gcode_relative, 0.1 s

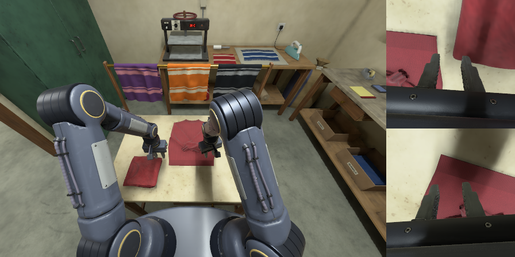R 454 -90 897, 2 -5 -100, -36 93 -6, 33. L 441 182 900, 0 -6 -100, 1 100 -6, 30. Base. Head 0 50. Camera 50 1 1599, 64 0 -77, 0 -100 0

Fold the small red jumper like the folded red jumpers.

T1 G91 G1 X-2.0 Y-4.1 Z-4.0 A1.0 B0.3 C-3.6 S32.6
T2 G91 G1 X0.7 Y-6.1 Z-6.5 A0.6 B0.1 C0.0 S30.5
